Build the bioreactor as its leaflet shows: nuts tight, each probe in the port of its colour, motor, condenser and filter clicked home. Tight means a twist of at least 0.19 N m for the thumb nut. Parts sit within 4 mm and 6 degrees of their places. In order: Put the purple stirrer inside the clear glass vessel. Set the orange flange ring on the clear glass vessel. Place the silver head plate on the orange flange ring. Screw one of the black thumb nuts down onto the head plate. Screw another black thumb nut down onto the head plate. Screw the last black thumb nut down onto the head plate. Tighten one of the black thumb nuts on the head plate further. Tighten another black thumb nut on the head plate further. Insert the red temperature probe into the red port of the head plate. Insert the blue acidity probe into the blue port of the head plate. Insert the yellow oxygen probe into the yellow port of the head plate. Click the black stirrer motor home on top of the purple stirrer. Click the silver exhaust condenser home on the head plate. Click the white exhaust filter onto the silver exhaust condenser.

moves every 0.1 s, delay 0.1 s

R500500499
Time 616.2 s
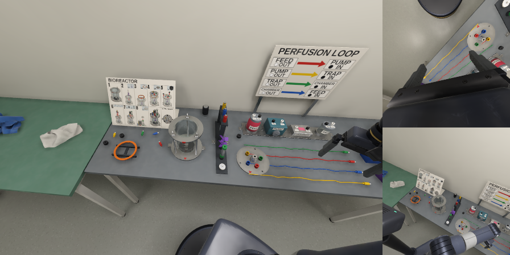C550 R620608307500600500419500559110e563524249 E536550

B501503504
B503510515
B506520529
B509530543
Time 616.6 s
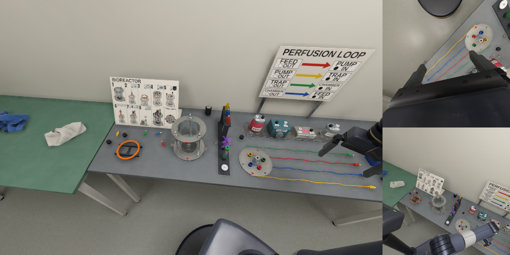C550 R620608307500600500419500559110e563525248 E536550

B511537554
B512544564
B513547569
R499499500 B513549572
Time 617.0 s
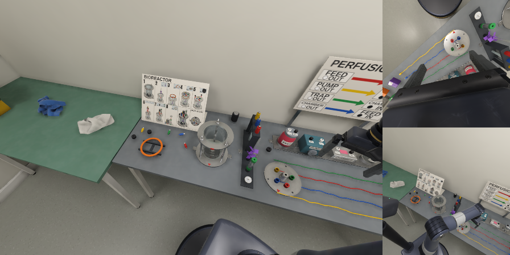C550 R620608307500600500419500559110e563525249 E536550

B513549571
B513547568
B512542561
B510536554
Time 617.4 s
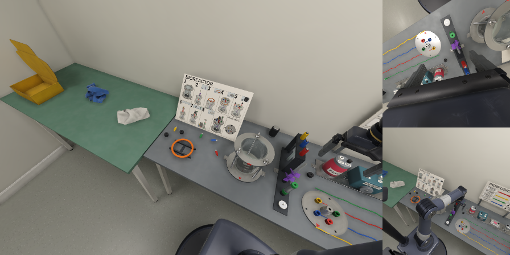C550 R620608307500600500419500559110e565524246 E536550

B508528542
B505518527
B503508512
hold
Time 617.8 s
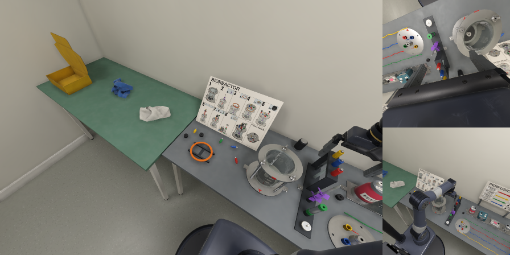C550 R621608307500600500419500559110e564524248 E536550

hold
hold
hold
E495499
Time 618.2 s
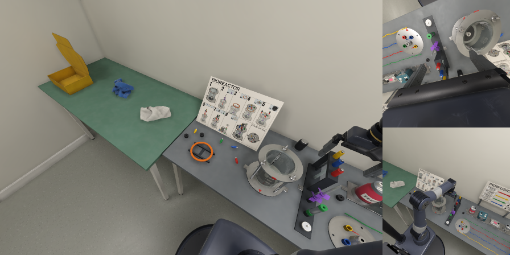C550 R620608307500600500419500559110e563525249 E536550

E474496
E442492
E409487
E387483
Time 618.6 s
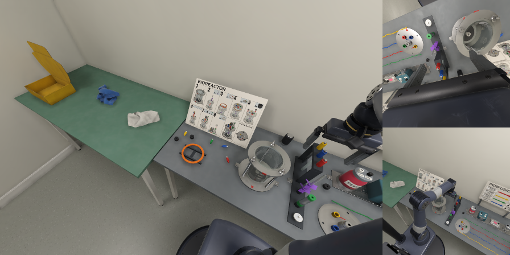C549 R609608323500600500412500547110e560525258 E527549

E381482
E393484
E422489
hold
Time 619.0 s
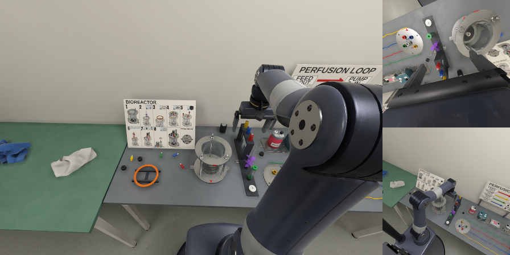C544 R553609362500600500400500500110e541526282 E499544

hold
hold
hold
hold
hold
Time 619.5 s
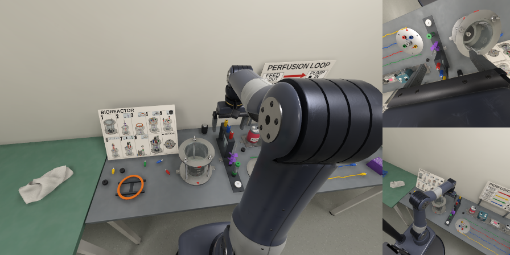C544 R539610367500600500401500489110e535527285 E493544

hold
R508507502500500500460
R516515505500500500460
R523524508500500500460
R526529510500500500460
R525528509500500500460
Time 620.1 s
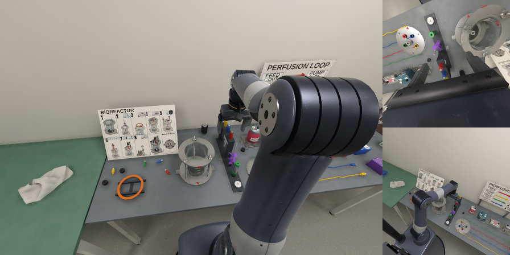C544 R545616369500600500401500489090e537528290 E493544

R522525507500499500460
R516519505501499500460
R510513503501500500467
R505508501
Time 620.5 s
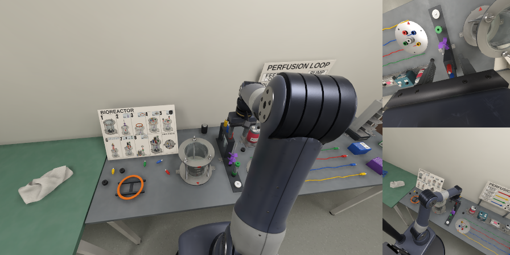C544 R554627372500600500401500488054e540530297 E493544

R502505500
hold
R500500500
hold
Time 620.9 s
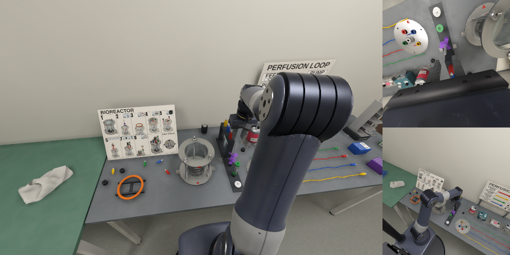C544 R555630373500600500401500488030e541531299 E493544

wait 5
R501499499
hold
hold
hold
R501510497
R502520495499500500500
R502524496
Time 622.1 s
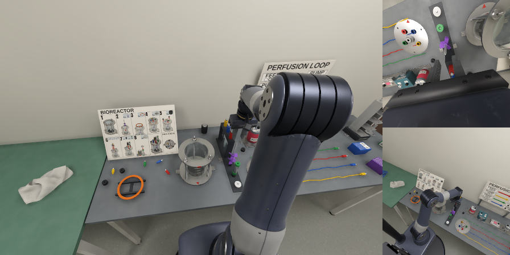C544 R556631373500600500401500488030e541531299 E493544

R501523498
R500522498
R500521499
R500517500
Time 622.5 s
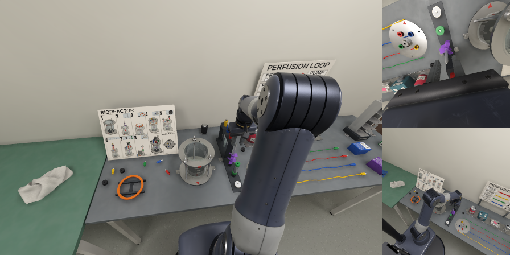C544 R556641371500600499401500488030e542533304 E493544

R500513499
R500507499
hold
hold
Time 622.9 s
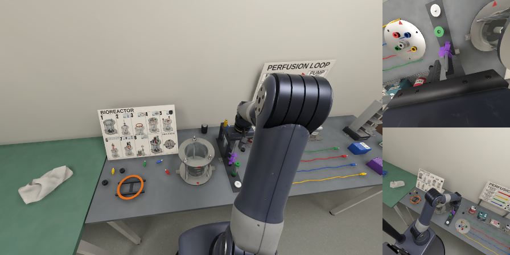C544 R556647371500600499401500488030e543535307 E493544

R500499499500500500470
hold
hold
hold
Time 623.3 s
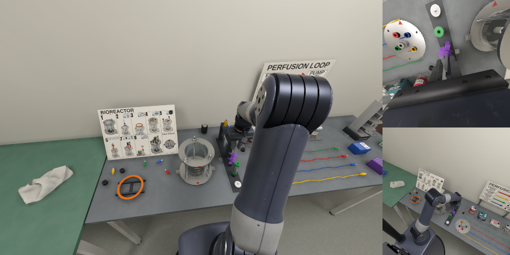C544 R556647371500600499401500488016e543535307 E493544

hold
hold
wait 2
R501486500
R501474500
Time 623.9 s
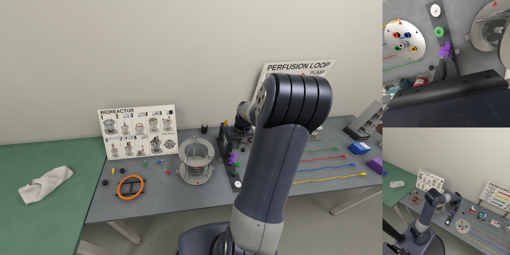C544 R556647371500600499401500488007e543535307 E493544

R500472499
R500478499
R500487499
hold
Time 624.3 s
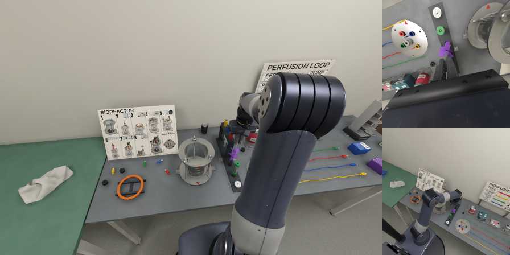C544 R556636371500600499401500488007e542532302 E493544

hold
hold
R500488500
R498475499
R495462498
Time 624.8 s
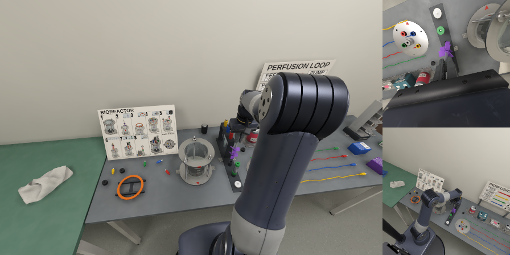C544 R556633371500600499401500488007e541532300 E493544

R491455497
R485452497
R479454496
R471458495
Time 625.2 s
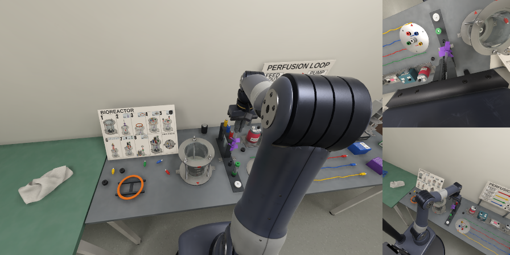C544 R551614371500600499401500489007e539529292 E493544

R464463494501500500500
R459471493
R455478492500500500500
R451486492
